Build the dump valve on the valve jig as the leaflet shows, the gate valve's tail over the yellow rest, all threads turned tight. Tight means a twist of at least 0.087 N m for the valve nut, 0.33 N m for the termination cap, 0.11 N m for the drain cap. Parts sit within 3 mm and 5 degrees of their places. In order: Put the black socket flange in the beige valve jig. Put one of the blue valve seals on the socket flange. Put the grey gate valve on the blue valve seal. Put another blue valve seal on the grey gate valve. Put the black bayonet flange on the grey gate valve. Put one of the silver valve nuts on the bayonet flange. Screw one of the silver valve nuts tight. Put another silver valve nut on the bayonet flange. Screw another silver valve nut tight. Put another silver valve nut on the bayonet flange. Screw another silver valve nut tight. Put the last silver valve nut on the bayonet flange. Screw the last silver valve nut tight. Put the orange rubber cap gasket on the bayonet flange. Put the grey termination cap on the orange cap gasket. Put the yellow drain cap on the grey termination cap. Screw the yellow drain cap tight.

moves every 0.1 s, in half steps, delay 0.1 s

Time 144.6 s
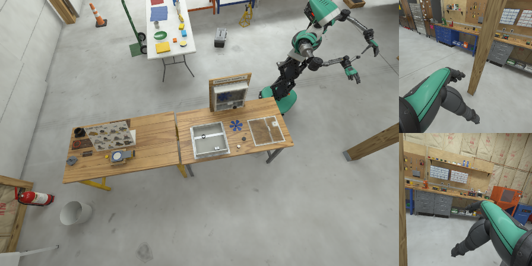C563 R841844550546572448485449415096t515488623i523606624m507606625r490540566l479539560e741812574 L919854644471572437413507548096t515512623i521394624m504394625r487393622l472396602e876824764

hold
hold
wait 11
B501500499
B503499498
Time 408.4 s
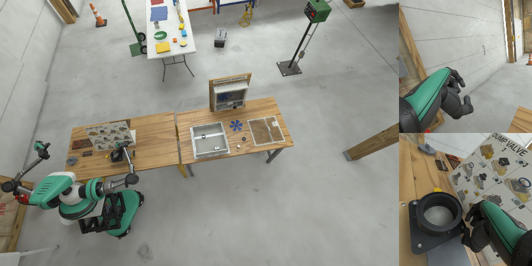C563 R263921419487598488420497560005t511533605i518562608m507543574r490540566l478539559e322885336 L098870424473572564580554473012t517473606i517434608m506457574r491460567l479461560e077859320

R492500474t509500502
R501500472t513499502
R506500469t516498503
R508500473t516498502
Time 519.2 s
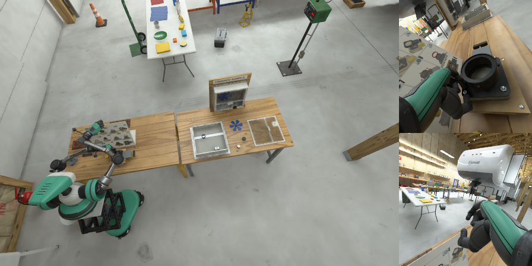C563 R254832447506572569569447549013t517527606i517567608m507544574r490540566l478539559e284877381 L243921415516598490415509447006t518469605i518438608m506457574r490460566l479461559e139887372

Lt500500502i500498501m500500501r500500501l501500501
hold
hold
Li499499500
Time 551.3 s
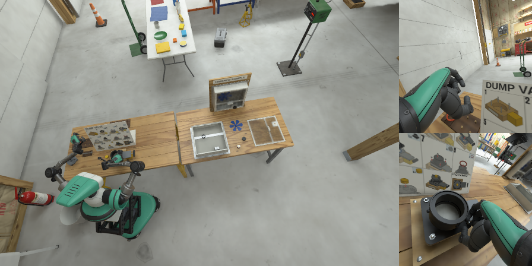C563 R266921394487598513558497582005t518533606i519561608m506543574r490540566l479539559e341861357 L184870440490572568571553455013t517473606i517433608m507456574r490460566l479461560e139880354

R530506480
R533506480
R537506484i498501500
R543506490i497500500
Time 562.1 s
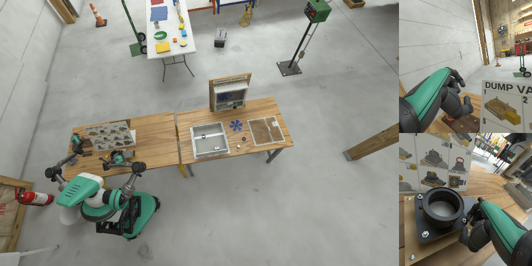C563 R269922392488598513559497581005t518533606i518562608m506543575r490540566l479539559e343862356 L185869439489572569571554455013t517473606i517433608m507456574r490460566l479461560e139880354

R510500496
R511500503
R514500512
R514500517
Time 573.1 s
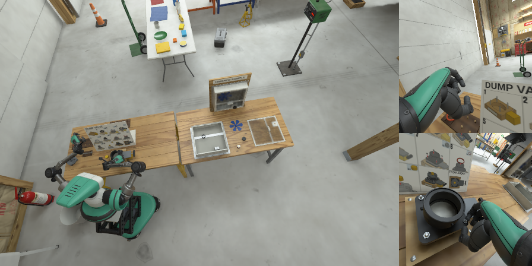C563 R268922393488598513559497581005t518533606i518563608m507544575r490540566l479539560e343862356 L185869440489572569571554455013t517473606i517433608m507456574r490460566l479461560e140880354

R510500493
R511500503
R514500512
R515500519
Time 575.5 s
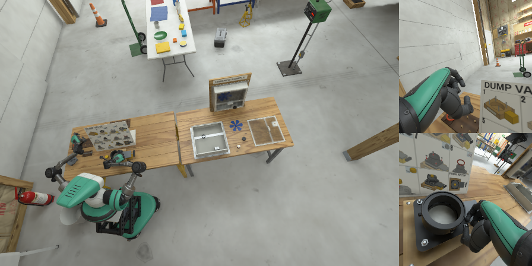C563 R268921396487598513558497581005t519532607i518561608m507543574r490540566l479539560e342862357 L186869439489572569571554455013t517473606i517433608m507456574r490460566l479461560e140880354

R502502487t497500500
R512502489t496500500
R516502490t495500500
R514502492
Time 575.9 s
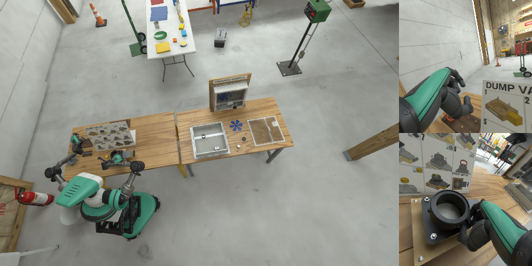C563 R265921394487598513558497581005t521533607i518561608m507543574r490540566l479539560e341862358 L184869440489572569571554455013t517473606i517433608m507456574r490460566l479461560e139880353

R512502492t498500500
hold
Ri499500500
hold
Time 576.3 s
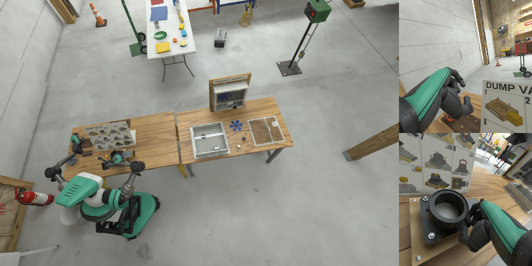C563 R266921394487598513558497581004t518533606i519561608m507544574r490540566l479539560e342862357 L184870440489572568571553455013t517473606i517433608m507456574r490460566l479461560e139880353

hold
hold
R516502488i498500500
R520502484
R526502481
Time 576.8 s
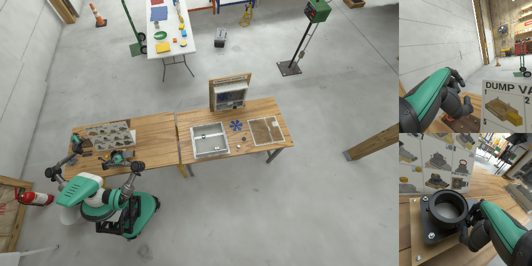C563 R266921394487598513558497582004t518533606i519561608m507544574r490540566l479539560e342862357 L184870440490572568571553455013t517473606i517433608m507456574r490460566l479461560e139880353

R532502481
R536502485
R540502493i498501500
R544502500
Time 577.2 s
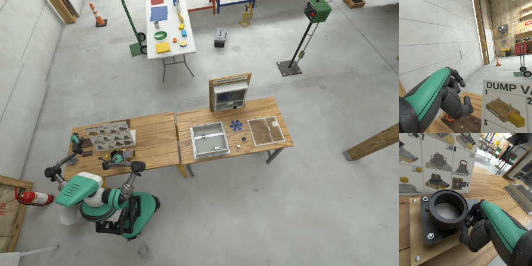C563 R266921394487598513557497582003t518533606i519559608m507543574r490540566l479539560e343862356 L183870440490572568571553454013t517473606i517433608m507456574r490460566l479461560e139880353

R544502503i497505500
R538502502
R515502505i499503500
R493502510
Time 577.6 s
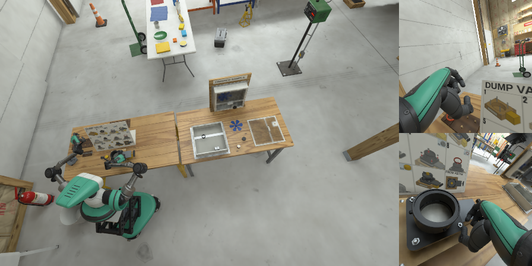C563 R273922395488598512559497581005t518533607i518562608m507543574r490540566l479539560e346863354 L186869439490572569571554454013t517473606i517433608m507456574r490460566l479461560e140880354

R481500509i500499500
hold
hold
Rt504499502
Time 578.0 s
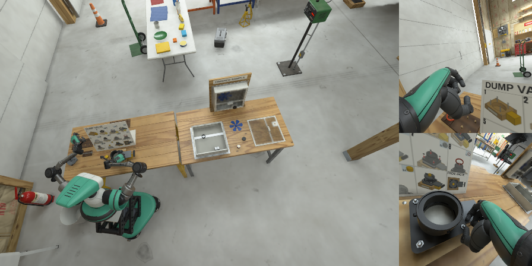C563 R270922396488598512559497581005t514533605i518562608m507543574r490540566l479539560e345863355 L185869439489572569571554455013t517473606i517433608m507456574r490460566l479461560e140880354

Rt505499501
Rt505500501
Rt506500501
R496500507t507499502
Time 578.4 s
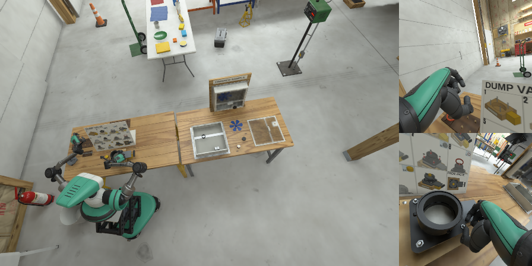C563 R271922396488598513558497581005t514533605i518562608m507543574r490540566l479539560e345863356 L185869439489572569571554455013t517473606i517433608m507456574r490460566l479461560e139880354

R491500511
R487500515t508500502e486494508
R481502515t509500502e483494508
R477502511t511501501
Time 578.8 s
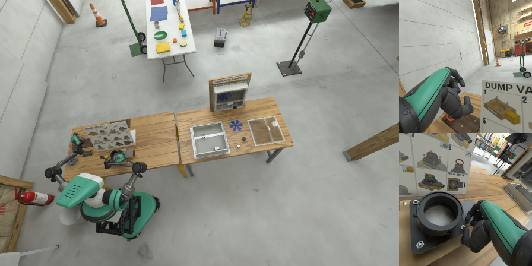C563 R270921396488598513559497581006t512532606i518562608m507543574r490540566l479539560e344862356 L185869439489572569571554455013t517473606i517433608m507456574r490460566l479461560e140880354

R472504502t513501501
R470502495
R476504490t508501501
R490502484t498500500i500499500
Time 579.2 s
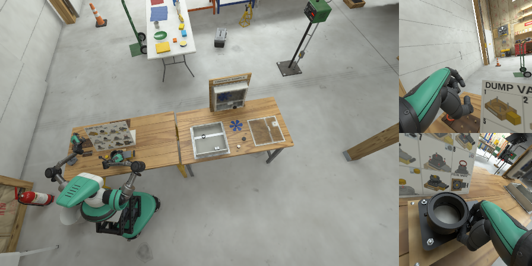C563 R266922396488598513558497581005t522533607i518562608m507543574r490540566l479539560e341862358 L184869440489572568571554455013t517473606i517433608m507456574r490460566l479461560e139880353

R500502486t496499500
R509502489
R513502490t496499500
R513502490
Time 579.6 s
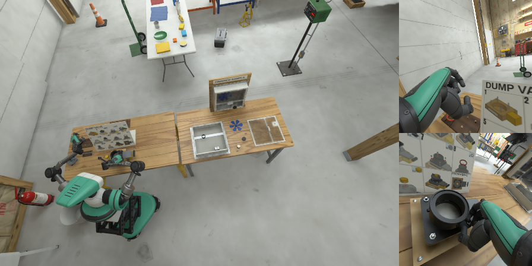C563 R266922394487598513558497581005t519533606i518562608m507543574r490540566l479539560e341862358 L184869440489572568571554455013t517473606i517433608m507456574r490460566l479461560e139880353

R512502492
R509502492
hold
hold
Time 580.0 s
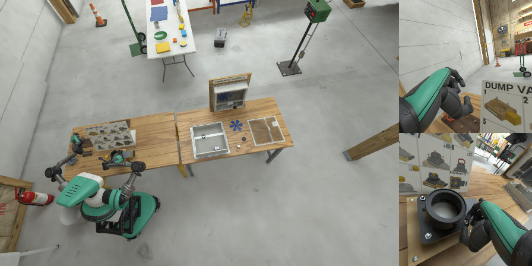C563 R268921393488598513559497581006t517533606i518563608m507544575r490540566l479539560e342862357 L185869440489572569571554455013t517473606i517433608m507456574r490460566l479461560e139880354

hold
hold
R500502494
R503502492
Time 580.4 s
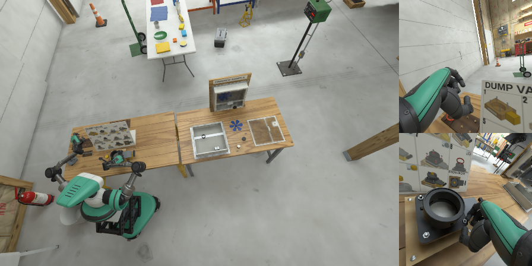C563 R268922392488598513559497581006t517533606i518562608m507544575r490540566l479539560e343862356 L185869439489572569571554455013t517473606i517433608m507456574r490460566l479461560e140880354

R507502493
R510500496
R514500503
R514500512
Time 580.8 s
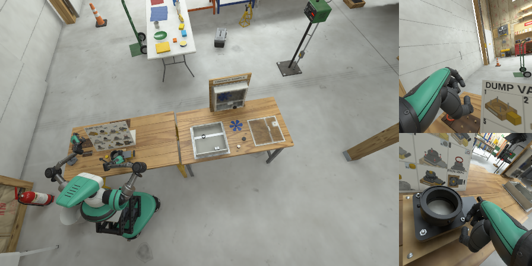C563 R270922391487598513559497581005t517533606i518561608m507543574r490540566l479539560e345862356 L185869439489572569571554455013t517473606i517433608m507456574r490460566l479461560e139880353

R515500519
R512500519e507498493
R504500516
R494500511
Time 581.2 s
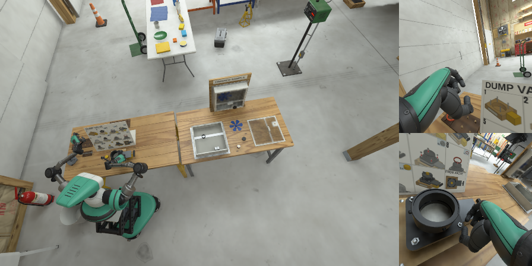C563 R272922395487598513559497581005t517533606i518561608m507543574r490540566l479539560e347863354 L185869440489572569571554455013t517473606i517433608m507456574r490460566l479461560e139880354

R488500508t501500500
R487500507
hold
hold
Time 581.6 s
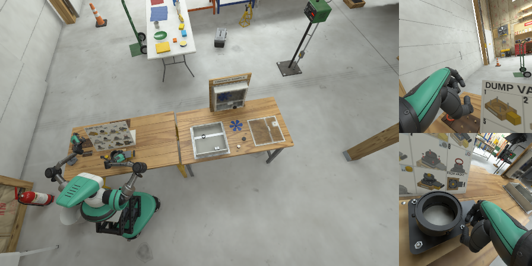C563 R271922396488598512559497581004t515533605i518561608m507543574r490540566l479539560e345862355 L185869439489572569571554455013t517473606i517433608m507456574r490460566l479461560e139880354

Rt504499501
hold
Rt505499502
hold
R493500504t506499502
R488502508
R484502512t507499502
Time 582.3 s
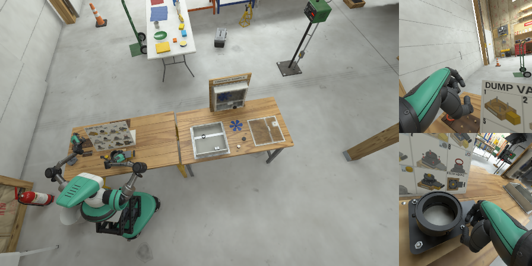C563 R271922396488598513559497581004t514533606i518561608m507543574r490540566l479539560e345862355 L185869439489572569571554455013t517473606i517433608m507456574r490460566l479461560e139880354

R480502514t509499502
R476502509
R472502499t512499502
R469502494
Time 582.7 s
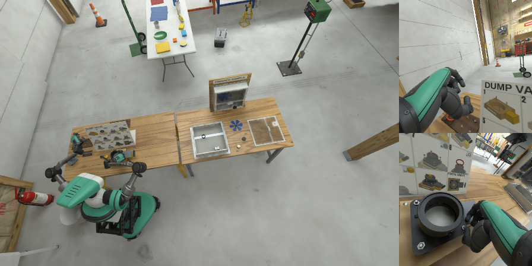C563 R270922396488598513559497581003t511534605i518561608m507543574r490540566l479539560e344863356 L186869439489572569571554455013t517473606i517433608m507456574r490460566l479461560e140880354

R466500488t514497503
R468500486t515495503
R489504488t505498501
R509502489t496499500
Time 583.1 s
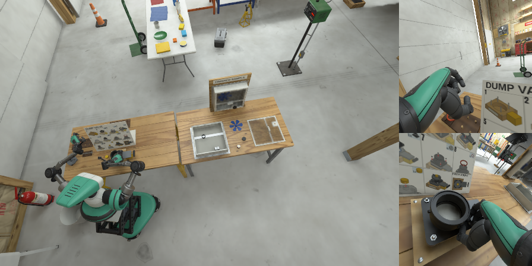C563 R265922394487598513558497581005t524533607i518562608m507544574r490540566l479539560e340862358 L184869440489572568571554455013t517473606i517433608m507456574r490460566l479461560e139880353

R517502492t494500500
R517502492t494500499
hold
hold
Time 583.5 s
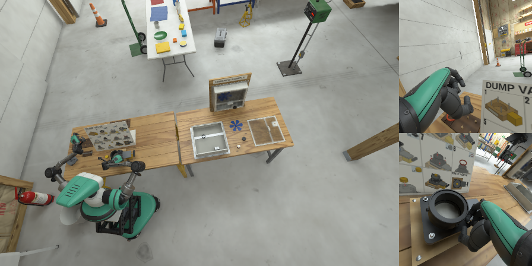C563 R266921394487598513558497581004t518533606i519560607m507543574r490540566l479539560e342862357 L184870440489572568571553455013t517473606i517433608m507456574r490460566l479461560e139880353

hold
R516502488e506492492
R520502484i499502500e510494490
R524504482i498502500
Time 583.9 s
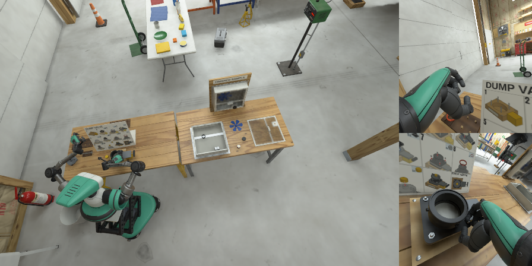C563 R266921394487598513558497582005t518532606i519560608m507543574r490540566l479539560e342862357 L184870440489572568571553455013t517473606i517433608m507456574r490460566l479461560e139880354

R530504482
R536504488i498501501
R543504495
R545502501
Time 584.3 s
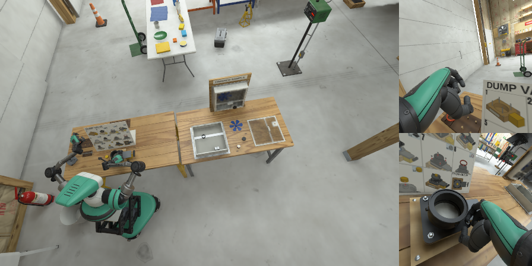C563 R266921394487598513557497582004t518532606i519559607m507543574r490540566l479539560e343862356 L183870440490572568571553455013t517473606i517433608m507456574r490460566l479461560e139880354

R545502504i497505502
R537500504i497507502
R508502509i499501500
R488502511i500499499
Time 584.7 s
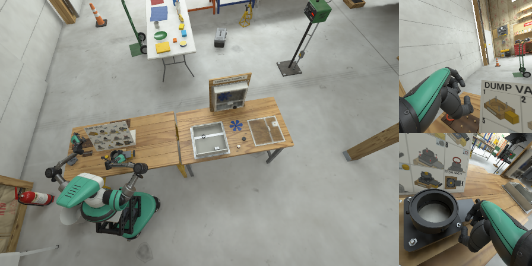C563 R273922395488598513559497581006t518532606i518563609m507543574r490540566l479539560e347863354 L186869439489572569571554454013t517473606i517433608m507456574r490460566l479461560e140880354

R481500509
hold
hold
Rt504499502
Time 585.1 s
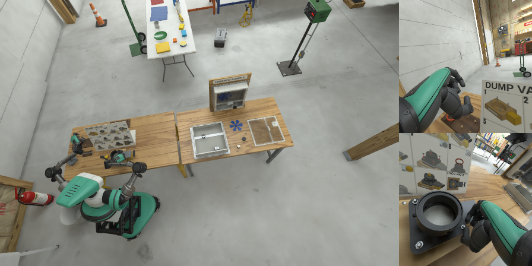C563 R271922396488598512559497581004t514533605i518562608m507543574r490540566l479539560e345863355 L185869439489572569571554455013t517473606i517433608m507456574r490460566l479461560e140880354

Rt505499502
hold
Rt506499502
R494500506
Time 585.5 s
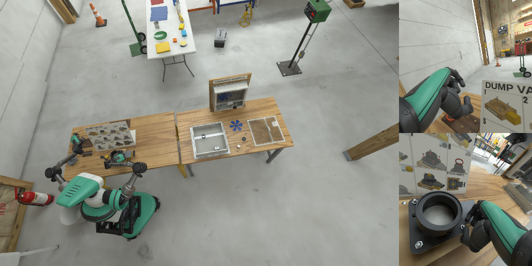C563 R271922396488598513558497581004t515533605i518562608m507543574r490540566l479539560e345863355 L185869439489572569571554455013t517473606i517433608m507456574r490460566l479461560e139880354

R490500510t507499502
R484500512
R480502514t509499502
R476502509
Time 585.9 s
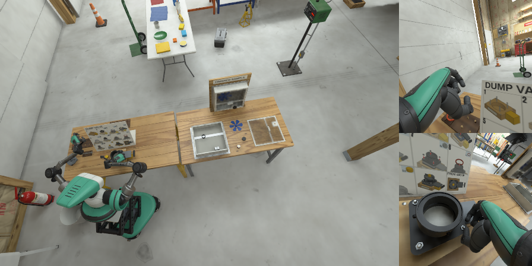C563 R271921397488598512559497581005t513533606i518562608m507543574r490540566l479539560e344863356 L185869439489572569571554455013t517473606i517433608m507456574r490460566l479461560e140880354

R473502501t512499503
R468502492
R466500488t514497503
R469500488t514494503e481492509
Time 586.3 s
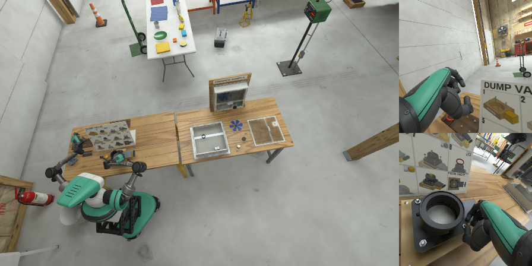C563 R269922395487598513559497581001t512537605i518562608m507543574r490540566l479539560e343863357 L186869439489572569571554455013t517473606i517433608m507456574r490460566l479461560e140880354

R488504490t507497501e489492503
R507502490t497499500
R516502490t494499500
R517502492t494500499
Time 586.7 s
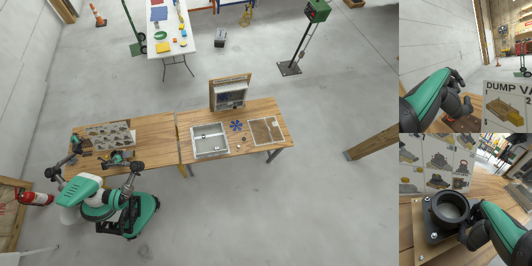C563 R265921394487598513558497581005t523533607i518562608m507543574r490540566l479539560e340861358 L184869440489572569571554455013t517473606i517433608m507456574r490460566l479461560e139880353

hold
Rt498500500
hold
hold
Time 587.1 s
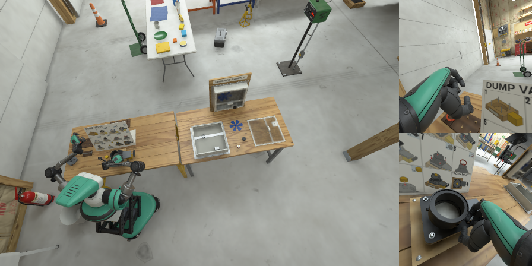C563 R266921394487598513558497581004t518533606i519561607m507543574r490540566l479539560e341862357 L184870440489572568571554455013t517473606i517433608m507456574r490460566l479461560e139880353

Ri499501501
hold
R514502489i498501501
R519502485
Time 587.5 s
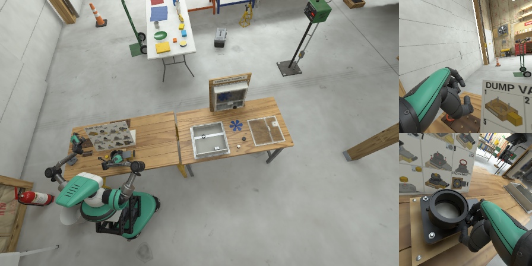C563 R266921394487598513558497581004t517533606i519561607m507543574r490540566l479539560e342862357 L184870440489572568571553455013t517473606i517433608m507456574r490460566l479461560e139880354

R524502482
R529502481i498501501
R534504484
R540504493
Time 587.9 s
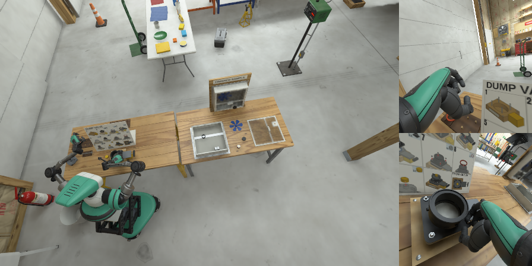C563 R266921394487598513557497582004t517533607i519561608m507543574r490540566l479539560e343862357 L183870440490572568571553454013t517473606i517433608m507456574r490460566l479461560e139880353

R545504498
R548502504i497505501
R544502505
R535500505i496511502
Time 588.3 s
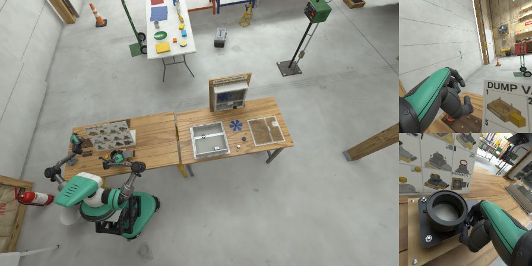C563 R267922395487598512557497582000t518533606i519553606m507543574r490540566l479539560e344862356 L182870440490572568572553455013t517473606i517433608m507456574r490460566l479461560e139880353

R530500505i496513503
R511502509i499504500
R497504511i500498499
Ri501496499
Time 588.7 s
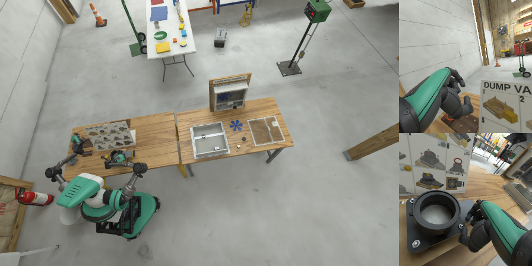C563 R272921396488598512559497581007t517532607i517565609m507543574r490540566l479539560e346863355 L186869439489572569571554454013t517473606i517433608m507456574r490460566l479461560e140880354

hold
Rt504501500
Rt505501500
Rt506501500
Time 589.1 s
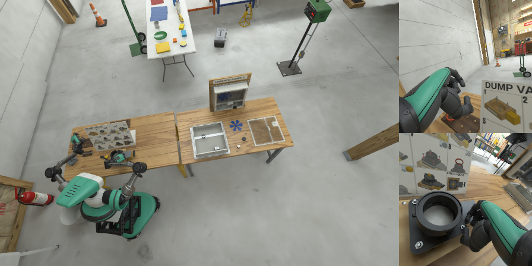C563 R271922396488598512558497581005t514533605i518561608m507543574r490540566l479539560e345863355 L185869439489572569571554455013t517473606i517433608m507456574r490460566l479461560e140880354

Rt506501501
R494500508
R490500512t507500502
R484500515t508500502
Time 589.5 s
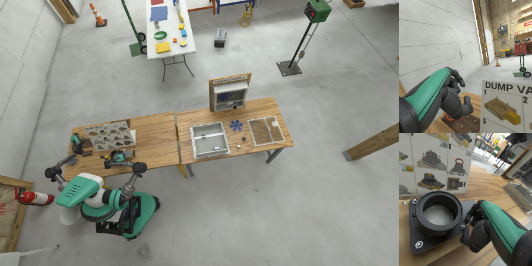C563 R271922396488598512558497581005t514533605i518561608m507543574r490540566l479539560e345863356 L185869439489572569571554455013t517473606i517433608m507456574r490460566l479461560e139880354

R480502514t509500502
R474502505t511500502e480494511
R470502498e477490511
R469500491t513499503
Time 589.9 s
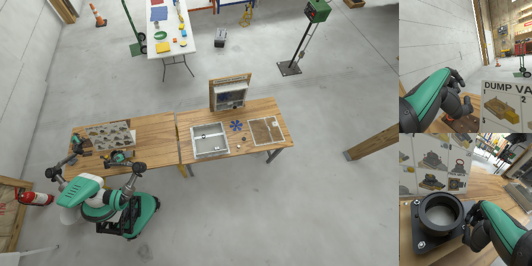C563 R270922396488598513559497581001t511536605i518561608m507543574r490540566l479539560e343862357 L186869439489572569571554455013t517473606i517433608m507456574r490460566l479461560e140880354

R466500488t514496503
R472500488t514494503
R493502490t505497501
R510502490t500498500
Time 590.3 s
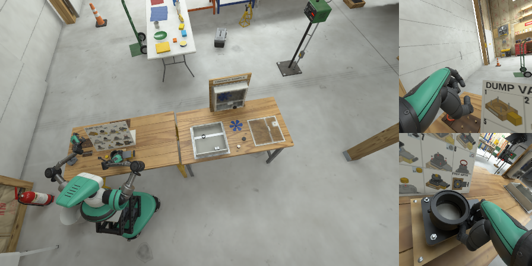C563 R265922394488598513558497581004t524534607i518562608m507544574r490540566l479539560e340862358 L184869440489572568571554455013t517473606i517433608m507456574r490460566l479461560e139880353

R517502492t497498500
R516502493t496499500
R510502493t494500500
hold
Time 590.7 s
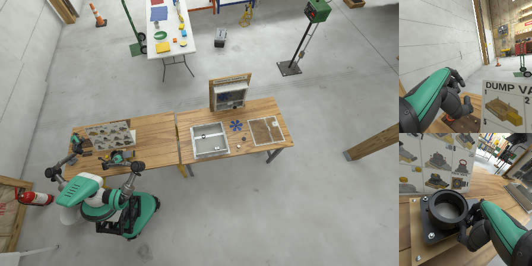C563 R266921394488598513558497581005t521532607i519561608m507544574r490540566l479539560e342862357 L184870440489572568571554455013t517473606i517433608m507456574r490460566l479461560e139880353

Ri499500500
hold
hold
R516502488
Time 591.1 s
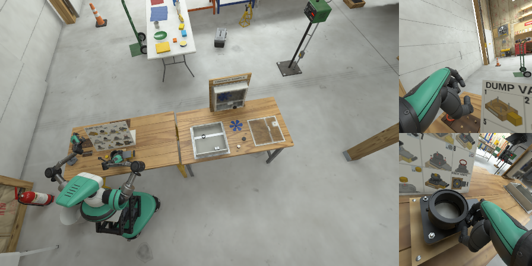C563 R266921394488598513558497581005t518533606i519561608m507544574r490540566l479539560e342862357 L184870440489572568571554455013t517473606i517433608m507456574r490460566l479461560e139880354

R520502484
R526502481i498500500
R530502482
R536502488
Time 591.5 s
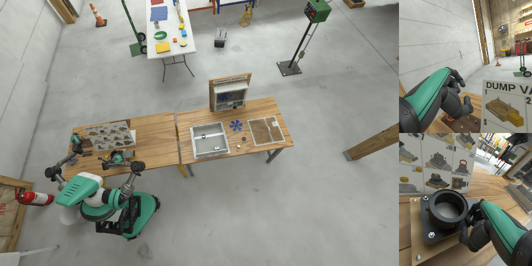C563 R266921394487598513557497582005t518532607i519562608m507544574r490540566l479539560e342862357 L183870440490572568571553454013t517473606i517433608m507456574r490460566l479461560e139880353

R541504494
R545502501
R547502505
R541500505i497506500
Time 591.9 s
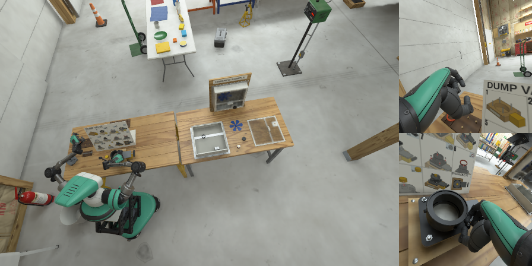C563 R269922395489599512558497582004t519532606i518558608m507543574r490540566l479539560e345863355 L183870440490572568571553455013t517473606i517433608m507456574r490460566l479461560e139880353

R518500505i498504500
R494504511i500501500
R483502511
R483500511i500499500
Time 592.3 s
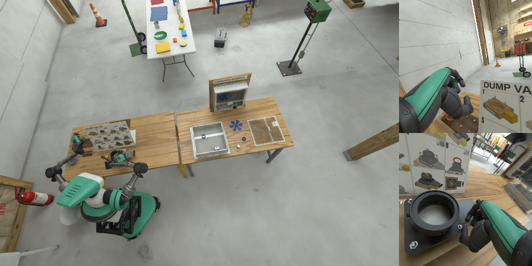C563 R271922396488598512559497581005t516533606i518562608m507543574r490540566l479539560e346863355 L185869440489572569571554454013t517473606i517433608m507456574r490460566l479461560e140880354

R487500510
R486500511t505499501
R481502509t507500501e481494509
R476502501
